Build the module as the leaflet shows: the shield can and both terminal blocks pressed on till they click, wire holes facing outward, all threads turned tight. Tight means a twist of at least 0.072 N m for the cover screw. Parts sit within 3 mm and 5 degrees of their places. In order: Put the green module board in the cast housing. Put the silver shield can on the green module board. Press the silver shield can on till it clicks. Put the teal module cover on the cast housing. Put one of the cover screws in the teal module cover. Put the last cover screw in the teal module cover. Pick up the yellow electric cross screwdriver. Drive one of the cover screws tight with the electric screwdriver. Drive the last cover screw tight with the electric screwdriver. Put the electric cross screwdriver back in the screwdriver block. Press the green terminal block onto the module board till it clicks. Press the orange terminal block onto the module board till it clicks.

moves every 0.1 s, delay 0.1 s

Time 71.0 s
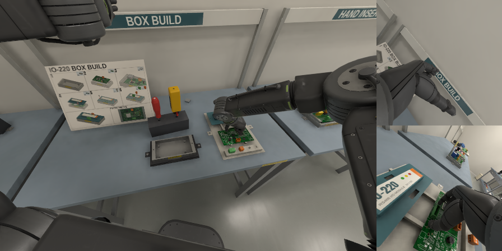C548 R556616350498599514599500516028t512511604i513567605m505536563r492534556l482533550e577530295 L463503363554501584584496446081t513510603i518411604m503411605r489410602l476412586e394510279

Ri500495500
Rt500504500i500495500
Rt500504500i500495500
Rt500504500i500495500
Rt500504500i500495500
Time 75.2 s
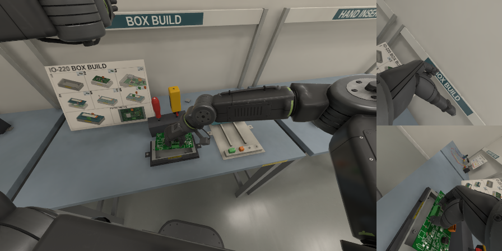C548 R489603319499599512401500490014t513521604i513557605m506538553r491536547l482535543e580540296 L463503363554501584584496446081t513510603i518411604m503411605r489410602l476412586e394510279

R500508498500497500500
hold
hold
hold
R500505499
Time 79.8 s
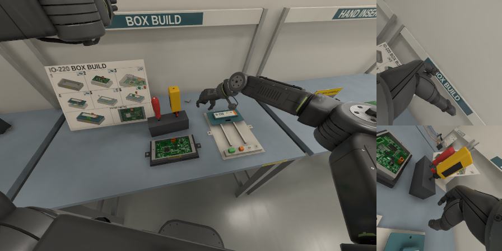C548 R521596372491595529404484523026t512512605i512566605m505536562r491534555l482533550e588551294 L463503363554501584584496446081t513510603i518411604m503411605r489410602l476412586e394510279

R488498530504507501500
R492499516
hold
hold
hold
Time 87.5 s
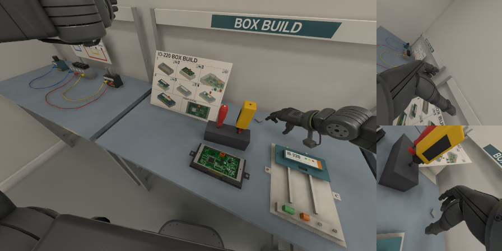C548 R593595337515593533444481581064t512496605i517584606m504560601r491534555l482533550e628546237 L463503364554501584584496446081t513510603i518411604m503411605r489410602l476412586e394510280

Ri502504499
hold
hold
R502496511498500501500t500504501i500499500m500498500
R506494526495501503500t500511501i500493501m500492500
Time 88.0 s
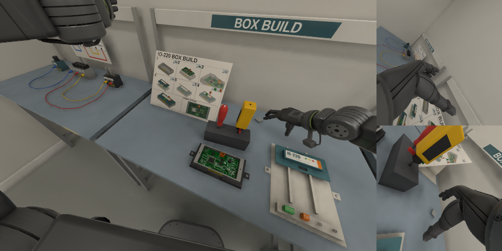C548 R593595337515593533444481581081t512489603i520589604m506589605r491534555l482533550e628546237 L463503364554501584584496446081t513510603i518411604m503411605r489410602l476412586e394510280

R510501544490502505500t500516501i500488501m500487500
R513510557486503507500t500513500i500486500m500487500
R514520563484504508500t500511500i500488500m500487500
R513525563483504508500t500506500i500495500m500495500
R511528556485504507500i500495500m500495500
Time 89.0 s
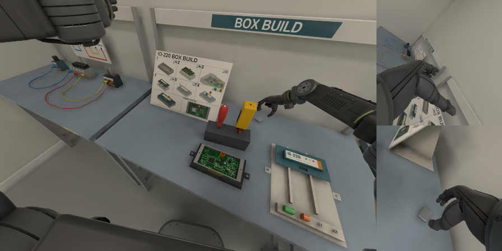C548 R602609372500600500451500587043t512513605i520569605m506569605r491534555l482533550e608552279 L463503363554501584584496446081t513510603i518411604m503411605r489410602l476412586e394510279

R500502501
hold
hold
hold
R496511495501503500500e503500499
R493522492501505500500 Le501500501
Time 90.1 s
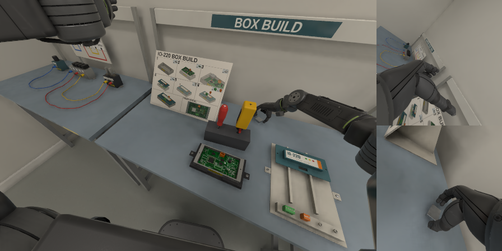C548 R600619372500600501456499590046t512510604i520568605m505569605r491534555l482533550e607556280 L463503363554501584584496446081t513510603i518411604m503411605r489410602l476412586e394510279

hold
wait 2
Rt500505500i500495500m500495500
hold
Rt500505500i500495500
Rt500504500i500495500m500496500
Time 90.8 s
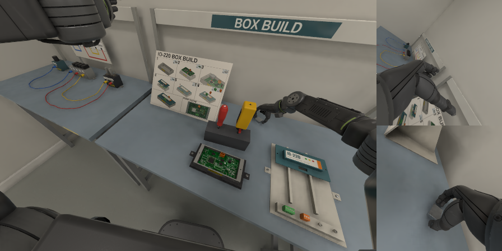C548 R600620372500600501456499590040t512513605i520565605m505565605r491534555l482533550e607557280 L463503363554501584584496446081t513510603i518411604m503411605r489410602l476412586e394510279

Rt500504500i500495500m500496500
Rt500504500i500495500m500496500
Rt500504500i500495500m500496500
Rt500504500i500495500m500496500
Rt501500500i500501500m500496500
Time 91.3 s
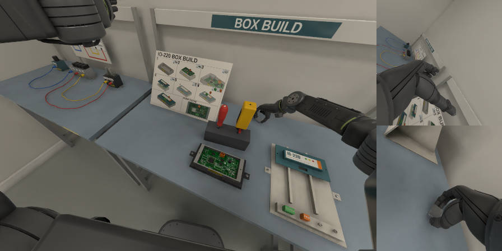C548 R600620372500600501456499590029t512518605i520558605m505560605r491534555l482533550e607557280 L463503363554501584584496446081t513510603i518411604m503411605r489410602l476412586e394510279

Rt501504499i500498499m500499500
Rt501512498i499495499m500497499r500500499l501501499
Rt501519495i499491498m500494498r500500497l501500498
R500498498t501519495i499490498m499492497
R500496498t501519495i499489497m499491497l501500498
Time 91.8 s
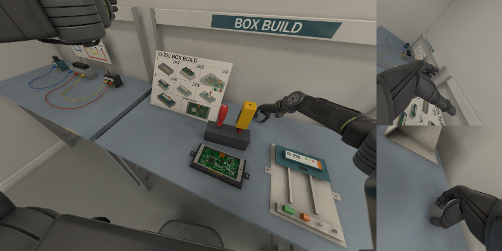C548 R600620372500600501456499590026t513519605i520558605m506558605r491534554l482533549e607557280 L463503363554501584584496446081t513510603i518411604m503411605r489410602l476412586e394510279

R500492499r500500498l501500498
R500489499r500500498
R499482495502499499500r500500498l500500498
R497474488504497498500
R496466477509493496500r500500498l500500498
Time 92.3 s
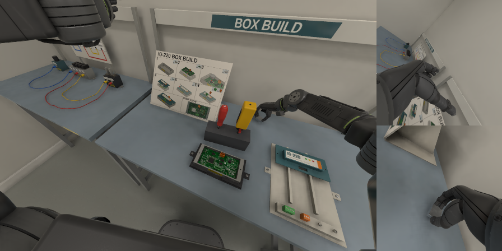C548 R600617371500600501456499590025t512520604i520557605m505558605r492533551l483533546e608555279 L463503363554501584584496446081t513510603i518411604m503411605r489410602l476412586e394510279

R493462464514489493500
R491463456517487492500e536477446
R489468453517487493500r500501498l500501499e532483445
R489477457514489495500e524490453
R491485464510492496500
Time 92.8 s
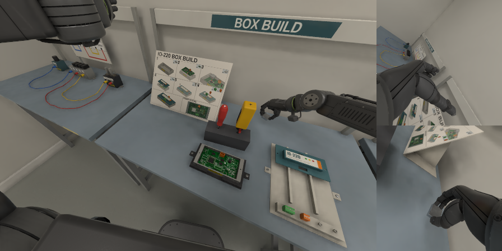C548 R597603359508598520444489582025t512520604i520557605m505558605r492533549l482533544e620546262 L463503363554501584584496446081t513510603i518411604m503411605r489410602l476412586e394510280

R493492475506495498500
R496496485
hold
R499499497500499500500
hold
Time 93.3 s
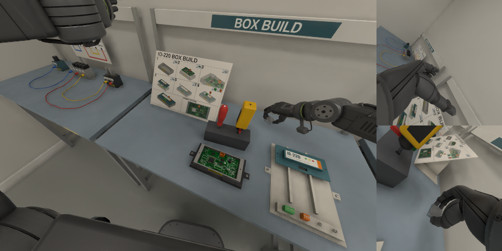C548 R595600350510595529438483576025t512520604i520557605m505558605r492534548l482534543e625545251 L463503364554501584584496446081t513510603i518411604m503411605r489410602l476412586e394510280

hold
hold
B500500499
B498502492
B494506478
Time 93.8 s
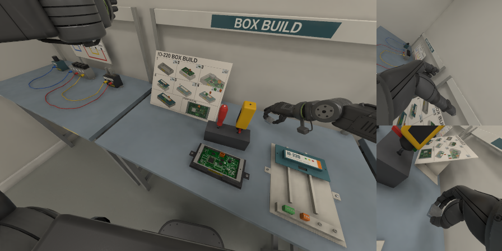C548 R595600350510595529437483576025t512520604i520557605m505558605r492534548l482534543e625545251 L463503364554501584584496446081t513510603i518411604m503411605r489410602l476412586e394510280

B491510463
B488514449
B485517439
B483519431
B482520428
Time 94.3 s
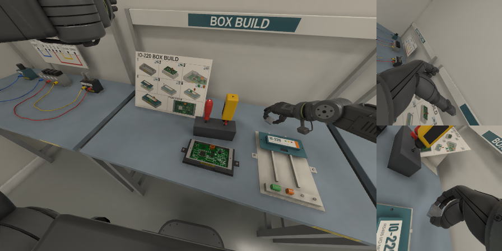C548 R595600350510595529437483576025t512520604i520557605m505558605r492534548l482534543e625545254 L463503363554501584584496446081t513510603i518411604m503411605r489410602l476412586e393510278

B483520428
B484518433
B486516441
B488513452
B491509465
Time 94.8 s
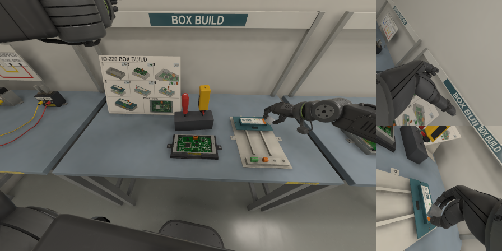C548 R595600350510595529437483576025t512520604i520557605m505558605r492534548l482534543e625545254 L463503364554501584584496446081t513510603i518411604m503411605r489410602l476412586e394510279

B495505481
hold
hold
hold
hold
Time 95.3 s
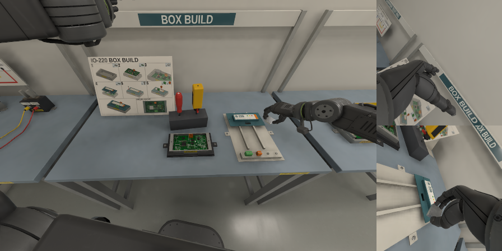C548 R595600350510595529437483576025t512520604i520557605m505558605r492534548l482534543e625545251 L463503364554501584584496446081t513510603i518411604m503411605r489410602l476412586e394510280

hold
hold
hold
hold
R484499496499498500500
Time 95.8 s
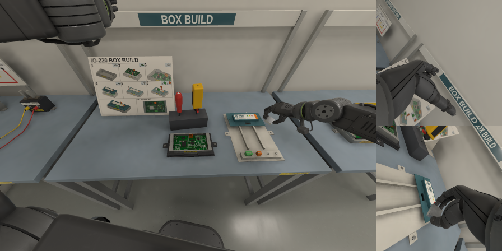C548 R595600350510595529437483576025t512520604i520557605m505558605r492534548l482534543e625545251 L463503364554501584584496446081t513510603i518411604m503411605r489410602l476412586e394510280

R468499492498495501500
R447500488497490501500
R434501486496486502500e491494520
R426502484494482502500e487493527
R422503483493479502500e483494533
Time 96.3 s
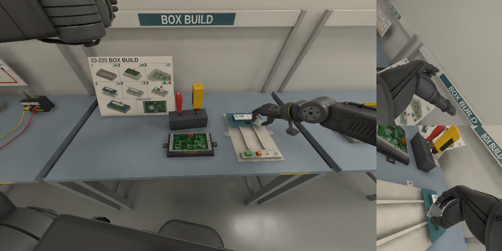C548 R578600347506596527429485569025t512520604i520557605m505558605r492534548l482534543e623544254 L463503364554501584584496446081t513510603i518411604m503411605r489410602l476412586e394510280

R421504483492476501500e479497538
R420505483491475501500e474500543
R420506483491474500500e470503545
R420507483491474499500e465506547
R420507483491474499500e459507548
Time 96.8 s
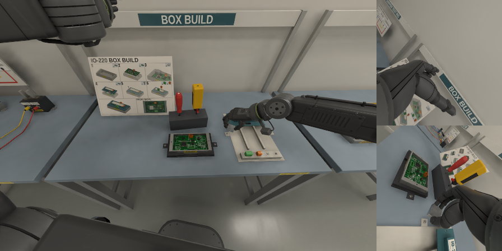C548 R546602341498599516410491543025t512520604i520557605m505558605r492534548l482534543e615542269 L463503364554501584584496446081t513510603i518411604m503411605r489410602l476412586e394510280

R420508483492475498500e454508547
R421509483493477498500e449508545
R423510483494479497500e446508541
R431512484495483498500e446509536
R440512486496486498500e450509529
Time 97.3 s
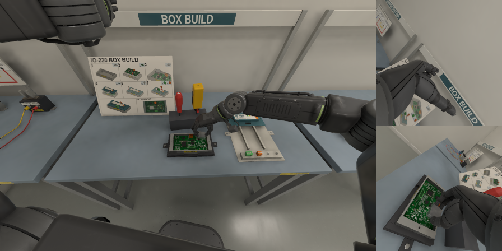C548 R514606335499600504401498512025t512520604i520557605m505558605r492534548l482534543e597544288 L463503363554501584584496446081t513510603i518411604m503411605r489410602l476412586e394510279

R453512489498490499500
R466511491499493499500
R480507494
hold
hold
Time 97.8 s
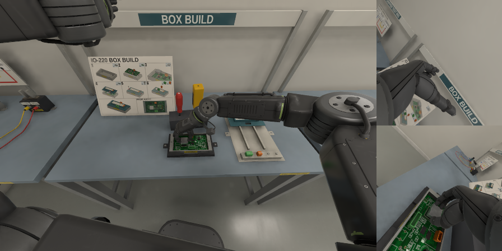C548 R497611331500600500400500500025t512520604i520557605m505558605r492534548l482534543e582547297 L463503363554501584584496446081t513510603i518411604m503411605r489410602l476412586e395510279

hold
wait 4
R502500499
hold
hold
hold
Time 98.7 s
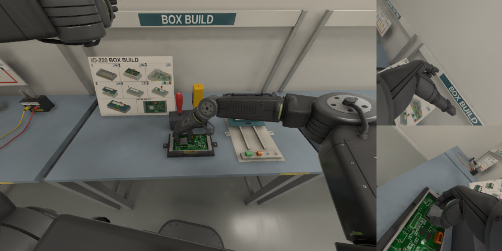C548 R497611332500600500400500500025t512520604i520557605m505558605r492534548l482534543e581548297 L463503363554501584584496446081t513510603i518411604m503411605r489410602l476412586e394510279

R504503502493501506500
R506506504487501511500
R506509503488501511500t503518495i498489497m500491496r500501499l500501499
R504508501
R501505499
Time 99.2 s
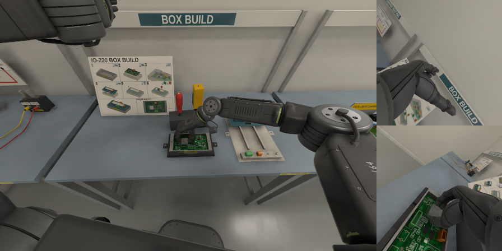C548 R498613332491599490400491501025t513520605i520557605m505557605r492535547l482534543e583555296 L463503363554501584584496446081t513510603i518411604m503411605r489410602l476412586e394510279

R499502498
R498500496t501519495m500492497r499501500
R497500495
R497501495503500497500
R497502495507500493500
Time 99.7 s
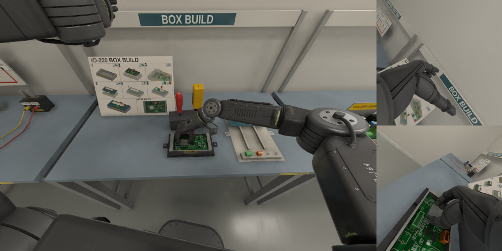C548 R497614332489599489401489501025t513519605i519557605m506557604r491536547l482535543e583557296 L463503363554501584584496446081t513510603i518411604m503411605r489410602l476412586e394510279

R498502496509500491500e493479504
R499502497509500492500e493480503
R500501498506500495500
hold
hold
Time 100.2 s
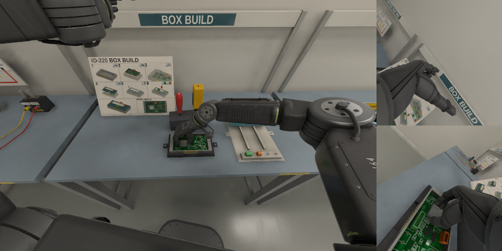C548 R497615331499600499400499501025t513519605i519557605m506557604r491536547l482535543e581551297 L463503363554501584584496446081t513510603i518411604m503411605r489410602l476412586e394510280

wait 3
Rt500510498i500495499m500496499
Rt500501500i500500501m500499500
Rt500499500i500501500m500501500
Rt500499500i500502500m500502500
Rt500498500m500502500
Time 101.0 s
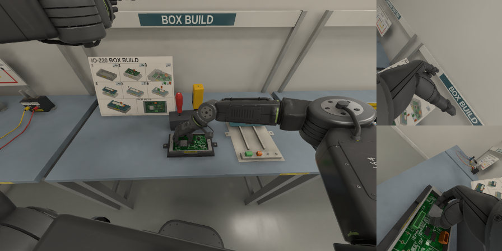C548 R497615331500600499400500501029t513517605i520558606m506559605r491536547l482535543e581550297 L463503363554501584584496446081t513510603i518411604m503411605r489410602l476412586e394510280

Rt500498500i500503500m500503500
Rt500497500
Rt500498500i500503500r500500502l500499503
Rt500500499r500499503
Rt500501500r500499506l501499505
R500497499t500501500l500500503
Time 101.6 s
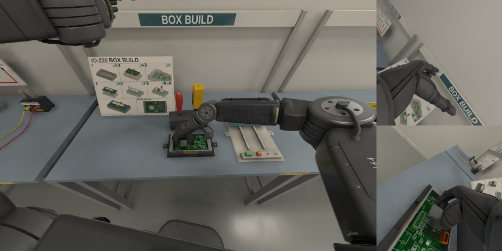C548 R497616331500600499400500501035t513515604i520562606m506562605r491535549l481534545e581550297 L463503363554501584584496446081t513510603i518411604m503411605r489410602l476412586e394510280

R500494499m499501500l500500503
R500491498r500500502
R501489498
R501490499l501500501
Rr500500501
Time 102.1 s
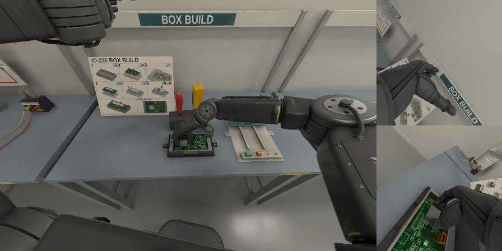C548 R497613331500600499400500501035t513516605i520563606m505563605r491535554l481534549e581549297 L463503363554501584584496446081t513510603i518411604m503411605r489410602l476412586e394510280

hold
Rl500499501
Rr500499501
hold
Rt500503500i500496500m500498501
Rt500509500i500490500m500492501
Rt500512500m500488500
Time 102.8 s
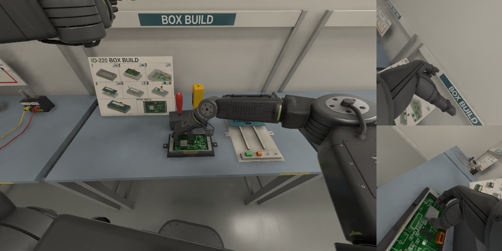C548 R497612331500600499400500501032t513517605i520561606m505562605r491534556l482533550e581549297 L463503363554501584584496446081t513510603i518411604m503411605r489410602l476412586e394510280

Rt500505500i500493500m500494500
Rt500504500i500496500m500495500
Rt500503499i500496499m500498499
Rt501509497i499494498m500495498r500500498l501500499
Rt500502499i500499499m500499499r501500500l501500500
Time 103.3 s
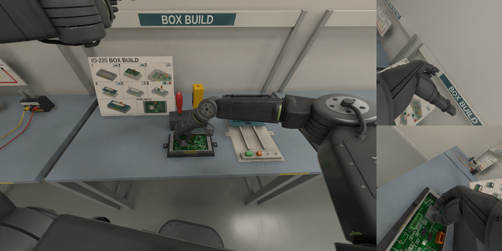C548 R497612331500600499400500501011t513527604i520550605m505551605r491534556l482533550e581549297 L463503363554501584584496446081t513510603i518411604m503411605r489410602l476412586e394510280

Rt500506498i500497499m500497499r500500499l501500499
R500502498t501510497i499496499m500495498r500500498l500500498
R500504498501500499500t501513495i499493498m500493497l501500498
R500508498i499495498m500495498r500500497l501500498
R501510498t499490504i501505502m500505503r500500502l500500502
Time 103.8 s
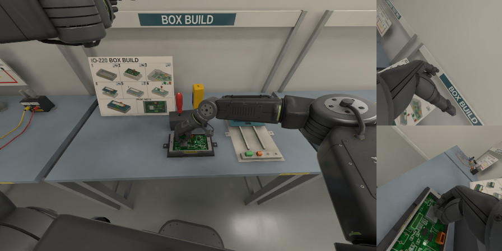C548 R496613331500600500400500501000t513538601i519545604m505545602r492534553l482533548e581549297 L463503363554501584584496446081t513510603i518411604m503411605r489410602l476412586e394510280

R501510499r500500502
R501511499i501506502
R502511499t500491503i501508502m500505502r500500501
R502510499t500490503i501509502m501505502
R502504499t500488503i502509502m501506502e499498500
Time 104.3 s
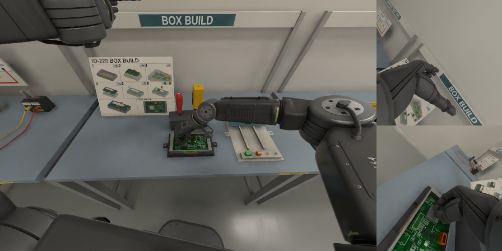C548 R496614332500600500400500501000t513536602i519546604m505547604r492533555l482533550e581550298 L463503364554501584584496446081t513510603i518411604m503411605r489410602l476412586e394510281

R501497499t500486503i502510503
R501492499t500484504i502510503m501506503
R501489499t499485503i502510503m500506503
Rt499495501i501504501m500501501
Rt500504499i499497499m500498499
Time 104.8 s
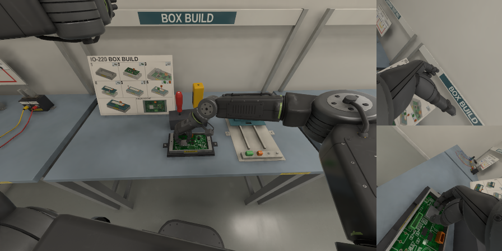C548 R497611331501600500400501501022t513521606i521557607m506554607r492533555l482533550e581547297 L463502364554501584584496446081t513510603i518411604m503411605r489410602l476412586e395510279

R500497498t500507499i499494499m500497499
Rt500506499i499495499
hold
hold
R514490504503505502500 L501499498
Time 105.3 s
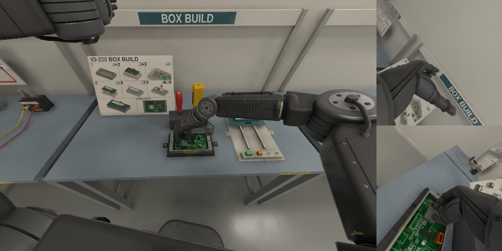C548 R496610331501600500400501501012t512527605i520551606m506551606r492533555l482533550e581546297 L463502363554501584584496446081t513510603i518411604m503411605r489410602l476412586e395510279

R530482511507511503500
R551477520513521506500e547475474
R565477526518529509500e553467465
R570481528519535510500e549463461
R567485526518535511500e546483462
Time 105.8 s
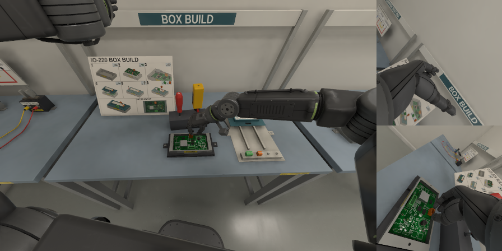C548 R513604338496599516403492525011t512527605i520551606m506551606r492533555l482533550e593540290 L463503363554501584584496446081t513510603i518411604m503411605r489410602l476412586e394510279

R566488526514537511500e548516462
R570490530510541511500e546537463
R576492535504547510500e537539468
R580494538497549509500e523524477
R581497540489549508500
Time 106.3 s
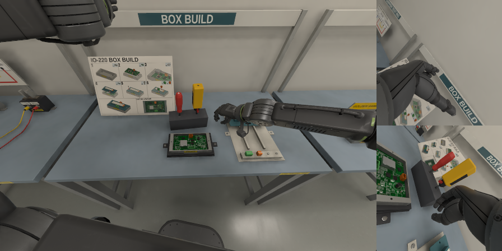C548 R541600351497595532434474570011t512527605i520551606m506551606r492533555l482533550e611543274 L463503363554501584584496446081t513510603i518411604m503411605r489410602l476412586e394510280

R580500540482547507500
R576503539479541505500
R568506534479534504500
R556509528483526503500
R542511520488518502500
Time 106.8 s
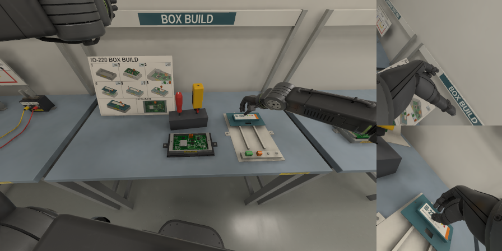C548 R573601365501600509486491599011t512527605i520551606m506551606r492533555l482533550e613545273 L463503363554501584584496446081t513510603i518411604m503411605r489410602l476412586e394510279

R528510513493511501500
hold
hold
R501500500500501499500
hold
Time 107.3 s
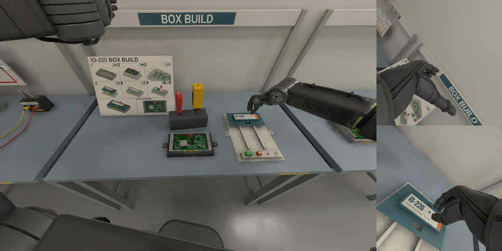C548 R582604369500600500499500600011t512527605i520551606m506551606r492533555l482533550e610546277 L463503363554501584584496446081t513510603i518411604m503411605r489410602l476412586e394510279

hold
hold
Rt500497501i500505501m499497497
Rt500485502i499518502m499488487
Rt500473501i496529501m499485472
Rt501469498i496529498m499490466
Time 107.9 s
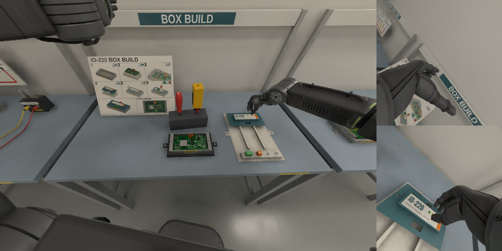C548 R582604369500600500500500600016t512523606i520557607m505547601r492533555l482533550e609546277 L463503363554501584584496446081t513510603i518411604m503411605r489410602l476412586e394510279

Rt501476497i494521496m500497474
Rt500486497m501500487
Rt500493498i497506498m501499495
Rm501500496
R499502499t500506501i499497501
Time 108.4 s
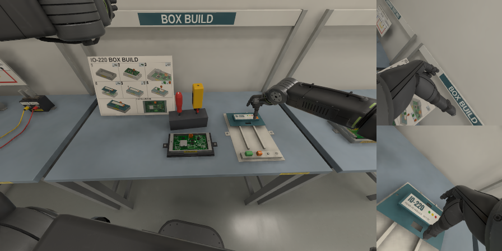C548 R582604369500600500500500600059t513491604i513588604m505536566r492533555l482533550e610546277 L463503363554501584584496446081t513510603i518411604m503411605r489410602l476412586e394510279

R494512499t500509501i500491501
R490522499t500509501i500488501e493508509
R490526499t500506500i500493500e493508508
R494523500t500505500i500495500
R497516499500500501500t500502500
